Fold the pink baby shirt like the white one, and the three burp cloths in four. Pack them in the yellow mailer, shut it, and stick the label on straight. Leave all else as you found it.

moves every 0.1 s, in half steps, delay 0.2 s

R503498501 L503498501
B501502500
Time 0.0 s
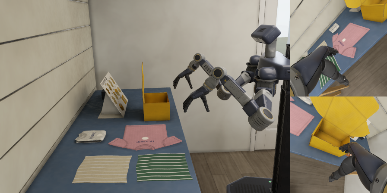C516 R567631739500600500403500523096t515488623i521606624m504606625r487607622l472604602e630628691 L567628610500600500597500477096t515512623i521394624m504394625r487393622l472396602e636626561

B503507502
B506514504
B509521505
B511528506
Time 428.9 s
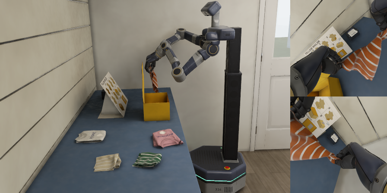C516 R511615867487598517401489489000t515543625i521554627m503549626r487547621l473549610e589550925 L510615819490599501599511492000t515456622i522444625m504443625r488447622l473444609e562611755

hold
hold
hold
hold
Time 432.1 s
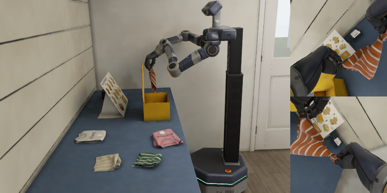C516 R511613868487599510405490472000t515543625i521554627m503549626r487547621l473549610e600555924 L509608823485598489599514493000t515456622i522444625m504443624r488447622l473444609e554600759

R502492499496484499500 L500476513489498506500
R503492501496486499500 L500478513489498504500
R505496502497490499500t501510496i499492497m501499498r500502501l499502500 L502486506
R505498502t501503498i499496498m501502499r500505501l500504500
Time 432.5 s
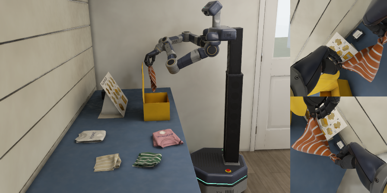C516 R511612868487599505408490462000t515543625i521554627m503549626r487547621l473549610e602558926 L509603826482596481598517492000t515456622i522444625m504443624r488447622l473444609e552595765

R503498503t500491500i500508500m501510500r500510500l499511500
R503498503t501496500i500501499m500504500r500506500l500506500
R504498505t501488500i500509499m500512500r500508499l500511500
R506498504t500496500i500502499m500503500r500504500l500504500
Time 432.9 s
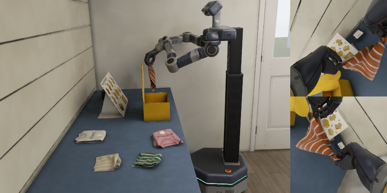C516 R511612870487599504409490460004t515538624i521557626m504556625r487555621l472557610e603559927 L509602826482596480598517492000t515456622i522444625m504443624r488447622l473444609e552594765

R506498504t500491500i500509500m500509500r500509500l500510500e505496502
R506498504t500497500i500503500m500503500r500506501l500504500e502492499
R504498505t500492500i500508500m500508500r500510500l500508500e505498502
R504498505t500497500i500502500m500502500r500504500l500503500
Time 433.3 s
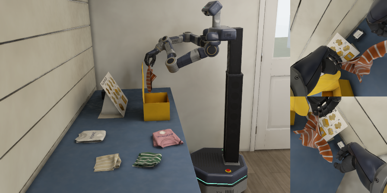C516 R512612871487599504409490460019t515530624i521564625m504564625r487563622l472566610e605558927 L509602826482596480598517492000t515456622i522444625m504443624r488447622l473444609e552594765

R504498505t500492500i500507500m500507500r500508500l500508500
R506498504t500497500i500503500m500503500r500502500l500503500
R505498502t500493500i500508500m500508500r500507500l500507499
R508500504498502501500t500497500i500503500m500503500r500502500l500502499
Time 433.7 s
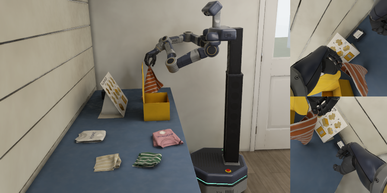C516 R512612873487599504409490460030t515524624i521569625m504569625r487570622l472572610e606558927 L509602826482596480598517492000t515456622i522444625m504443624r488447622l473444609e552594765

R516508503493508504500t500495500i500505500m500505500r500505500l500505500
R526516502488512508500
R532520502484514510500t500497500i500503500m500503500r500503500l500503500
R534520501484514510500t500497500i500502500m500502500r500503500l500502500
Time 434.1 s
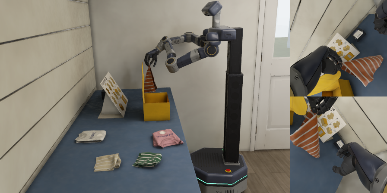C516 R515614874484599500407485465042t515519624i521575625m504576625r487576622l472578609e611560930 L508602826482596480598517492000t515455622i522444625m504443624r488447622l473444609e552594765

R532520502484514510500r500502500
R532520500484516510500t500498500i500502500m500502500r500502500l500502500
R532520500484516508500m500501500e546548510
R532520500484514508500t500498500i500502500m500502500r500502500l500501500e546556503
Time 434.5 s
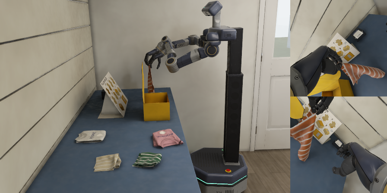C516 R522619874476597490406475479047t515516624i521578625m504578625r487578622l472580609e621569933 L509602826482596480598517492000t515455622i522444625m504443624r488447622l473444609e552594765

R532520500484514510500m500501500r500501500e551566500
R532518500486514509500
R521510499491508505500
hold
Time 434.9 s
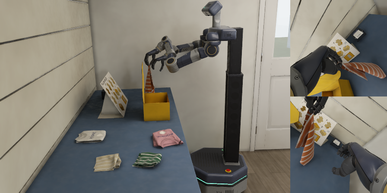C516 R528623874468593481406466493050t514514624i521579625m504579626r487580622l472581609e632583933 L509602826482596480598517492000t515455622i522444625m504443624r488447622l473444609e552594765

hold
hold
hold
hold
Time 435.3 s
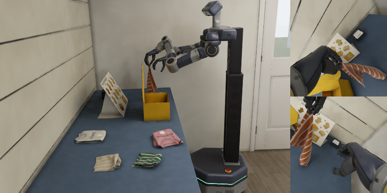C516 R529623874468593480406466494050t514514624i521579625m504579626r487580622l472581609e634585933 L508602826482596480598517492000t515455622i522444625m504443624r488447622l473444609e552594765

R503498497
hold
R501498496
L501498497
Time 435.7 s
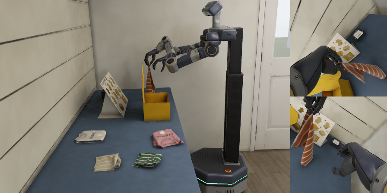C516 R529623874468593480406466494050t514514624i521579625m504579626r487580622l472581609e634585933 L509602826482596480598517492000t515455622i522444625m504443624r488447622l473444609e552594765

hold
hold
hold
hold
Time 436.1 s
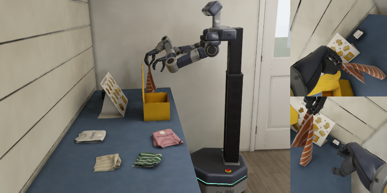C516 R529623874468593480406466494050t514514624i521579625m504579626r487580622l472581609e633585933 L509602826482596480598517492000t515455622i522444625m504443624r488447622l473444609e552594765

hold
hold
hold
hold
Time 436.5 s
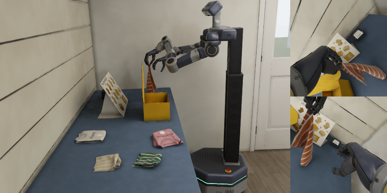C516 R529623874468593480406466494050t514514624i521579625m504579626r487580622l472581609e633585933 L509602826482596480598517492000t515455622i522444625m504443624r488447622l473444609e552594765

hold
hold
hold
hold
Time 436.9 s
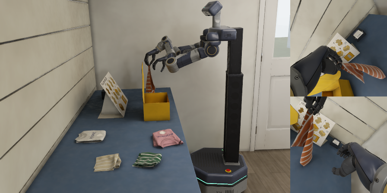C516 R529623874468593480406466494050t514514624i521579625m504579626r487580622l472581609e633585933 L509602826482596480598517492000t515455622i522444625m504443624r488447622l473444609e552594765

hold
hold
hold
hold
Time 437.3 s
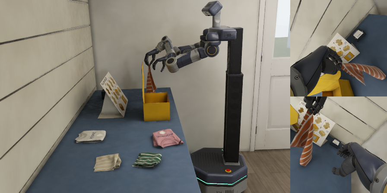C516 R529623874468593480406466494050t514514624i521579625m504579626r487580622l472581609e633585933 L509602826482596480598517492000t515455622i522444625m504443624r488447622l473444609e552594765

hold
hold
hold
hold
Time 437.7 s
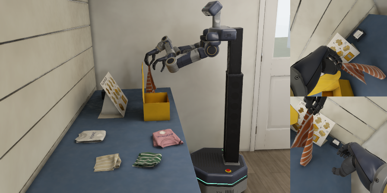C516 R529623874468593480406466494050t514514624i521579625m504579626r487580622l472581609e633585933 L509602826482596480598517492000t515455622i522444625m504443624r488447622l473444609e552594765

hold
hold
hold
hold
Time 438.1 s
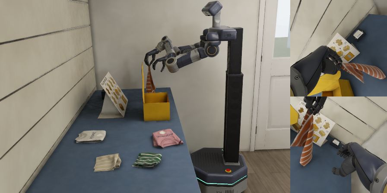C516 R529623874468593480406466494050t514514624i521579625m504579626r487580622l472581609e633585933 L509602826482596480598517492000t515455622i522444625m504443624r488447622l473444609e552594765

hold
hold
hold
hold
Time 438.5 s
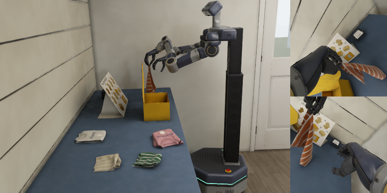C516 R529623874468593480406466494050t514514624i521579625m504579626r487580622l472581609e633585933 L509602826482596480598517492000t515455622i522444625m504443624r488447622l473444609e552594765

hold
R503500497500502500500t501501500i500499500m500499500
R506506494492508503500 L501498502501496502500
R509514489482514504500r500499500l501499500 L498498507501492502500
R509518484477516506500t500501500 L499496509501490502500
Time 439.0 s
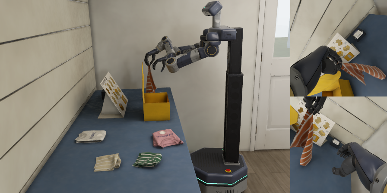C516 R529624874466592479406465497049t515515624i521579625m504579626r487580622l472581609e635588932 L508602826482596480598517493000t515455622i522444625m504443624r488447622l473444609e552594766

R509516482477516506500r500498500 L499496509501490502500
R508516480479516505500t500505500i500497500m500498500r500499500l500499500 L496496508501490502500
R508516480478516503500t500501500i500499500m500499500r500499500 L496496508501490502500
R506516481478518503500t500505500i500497500m500498500 L498496507501490502500
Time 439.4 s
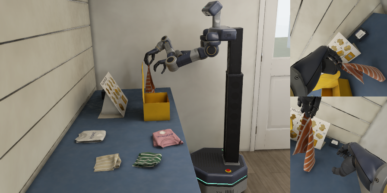C516 R530627871460586469408462513048t515515624i521578625m504578626r487578622l473581609e640601927 L508602829482596479598518500000t515455622i522444625m504443624r488447622l473444609e552593769

R504516482479518505500t500501500i500499500m500499500r500499500l500499500 L499498509501490502500
R504514480477516506500t500499500 L496498508501490502500
R504514480477516506500t500499500m500499500r500498500l500498500 L496496508501492502500
R503514478479516505500l500499500 L498496507501490502500
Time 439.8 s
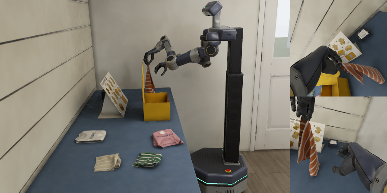C516 R531631866452578459413463533042t515519624i521576625m504576625r487577622l473579609e647621912 L506601831483596478598520509000t515455622i522444625m504443624r488447622l473444609e552591774

R500514477479516505500t500501500i500499500l500499500e518544435 L499496509503490501500
R501514478479516505500m500499500l500499500e515534444 L497496510503490501500
R501512478478516503500r500499500e513528451 L497498510501492502500
R500512477478516503500i500499500m500499500l500499500e509522452 L498498507501492502500
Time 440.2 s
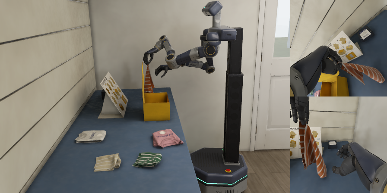C516 R530634861443568454420467549042t515518624i521575625m504575625r487576622l473578609e652630898 L505601833484596478597520516000t515455622i522444625m504443624r488447622l473444609e553589778

R499512477479516505500t500501500r500498500l500499500e510518454 L498496507501490502500
R499512477479518505500t500505499i500497499m500498499r500499500l500499500e507516464 L498496507501490502500
R499512477477518506500t500501500i500499500m500499500r500499500l500498500e500510481 L497496510501490502500
R499512477477516506500t500504500i500498500m500499500l500499500e495506491 L497496510501490502500
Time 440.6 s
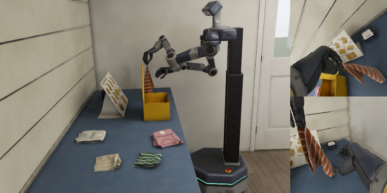C516 R529636857435558451428474564039t515520624i521574625m504574625r487574622l473577609e654635888 L505600836484596477595521523000t515455622i522444625m504443624r488447622l473444609e554587783

R498510475478516503500t500499500i500501500m500501500r500499500l500499500e493504492 L497496510501490502500
R498510475478516503500t500504500i500498500m500499500e489506487 L498496507501490502500
R498510475477516506500t499500500i499500500m500500501r500498500l500499500e490508484 L498496507501492502500
R496510476477516506500t500504499i500498500m500499500r500499500e487510481 L498498507501492502500
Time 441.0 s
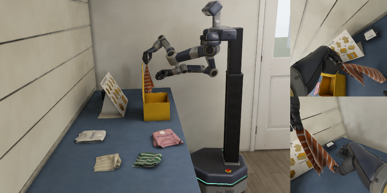C516 R528639852427547450438484576036t515522624i521573625m504574625r487574622l473576609e653636886 L503600838485596476593522530000t515455622i522444625m504443624r488447622l473444609e555584787

R496508476479516505500t500499500i500499500m500498500r500499500l500498500e485510482 L498498507501492502500
R496508476479518505500e483510481 L499498504503494501500
R496508476479516505500l500499500e481508483
R499504484486510503500 L501498497500500500500
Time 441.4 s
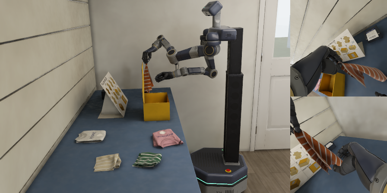C516 R526640847419535453448495586033t515523624i521571625m504572625r487572622l473574609e650638882 L503600840485596476591523536000t515455622i521444625m504443624r488447622l473444609e556582791

hold
hold
L504498499
hold
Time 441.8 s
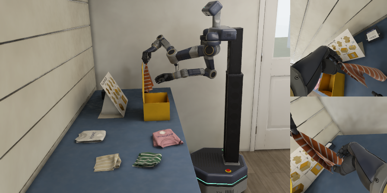C516 R526641845416531455452500588033t515523624i521571625m504571625r487572622l473574609e649638881 L503600840486596476591523536000t515455622i521444625m504443624r488447622l473444609e556582791

hold
hold
hold
hold
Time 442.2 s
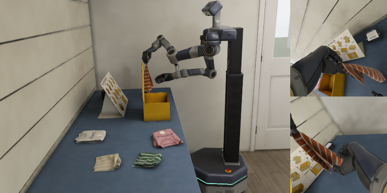C516 R526641846417531455452500588033t515523624i521571625m504571625r487572622l473574609e649638881 L503600840486596476591523536000t515455622i521444625m504443624r488447622l473444609e556582791

hold
hold
hold
hold
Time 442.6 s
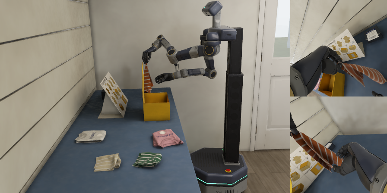C516 R526641846417531455452500588033t515523624i521571625m504571625r487572622l473574609e649638881 L503600840486596476591523536000t515455622i521444625m504443624r488447622l473444609e556582791

hold
hold
hold
hold
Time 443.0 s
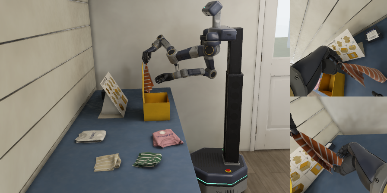C516 R526641846417531455452500588033t515523624i521571625m504571625r487572622l473574609e649638881 L503600840486596476591523536000t515455622i521444625m504443624r488447622l473444609e556582791

hold
hold
hold
hold
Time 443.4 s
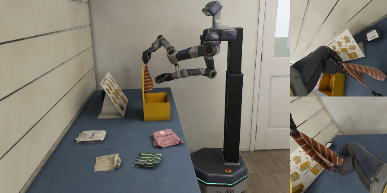C516 R526641846417531455452500588033t515523624i521571625m504571625r487572622l473574609e649638881 L503600840486596476591523536000t515455622i521444625m504443624r488447622l473444609e556582791

R499500498
R489506493e489506491
R478514491e481508483
R473518488e480510477
R475518488r500499500l500499500e480510473
